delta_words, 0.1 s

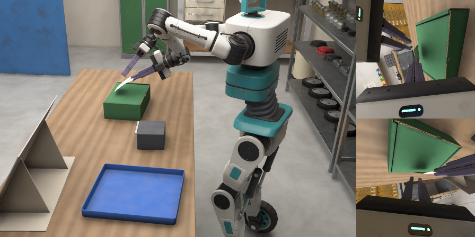R -249 707 1883, -60 70 -39, 17 -37 -91, 16. L -196 703 1822, -89 46 2, 45 89 -5, 0. Base. Camera 868, 1 45 89, 100 -2 0

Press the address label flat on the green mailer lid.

R left 4 down 9 near 20 tipaway 0 L left 1 down 14 tipaway 0 close 1
